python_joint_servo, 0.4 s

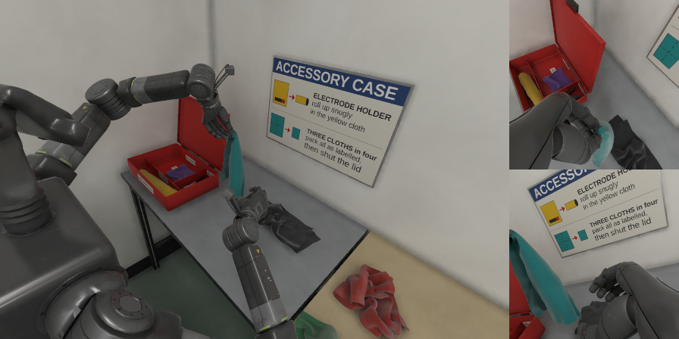R joints 45 43 -48 126 18 -50 107, 500 -43 1033, 34 82 -46, 94 -26 22, 46, tips 15 16 124, 21 78 125, 4 77 125, -13 78 122, -28 80 109. L joints 121 25 -91 82 84 -97 142, 575 103 1191, 38 -45 -81, -27 -89 36, 0, tips 15 -46 121, 21 -56 125, 4 -53 123, -12 -50 121, -28 -52 109. Torso joints 277. Base. Camera 32 -470 1559, 64 54 -55, 67 -74 5
right.servo_j([0.793, 0.744, -0.843, 2.208, 0.310, -0.872, 1.862])
right.gripper.move(0.046)
right.move_thumb(0.015, 0.016, 0.124)
right.move_index(0.021, 0.078, 0.125)
right.move_middle(0.004, 0.077, 0.125)
right.move_ring(-0.013, 0.078, 0.122)
right.move_little(-0.028, 0.080, 0.109)
left.servo_j([2.119, 0.431, -1.595, 1.430, 1.472, -1.696, 2.480])
left.gripper.move(0.000)
left.move_thumb(0.015, -0.046, 0.121)
left.move_index(0.021, -0.056, 0.125)
left.move_middle(0.004, -0.053, 0.123)
left.move_ring(-0.012, -0.050, 0.121)
left.move_little(-0.028, -0.052, 0.109)
torso.move(0.277)
base.move(0.000, 0.000, 0.000)

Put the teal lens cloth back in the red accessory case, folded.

right.servo_j([0.779, 0.556, -0.878, 2.279, 0.071, -1.219, 1.935])
right.move_middle(0.004, 0.078, 0.125)
left.servo_j([2.123, 0.392, -1.600, 1.449, 1.444, -1.708, 2.606])
left.move_thumb(0.017, -0.056, 0.117)
left.move_index(0.021, -0.046, 0.121)
left.move_ring(-0.012, -0.051, 0.121)
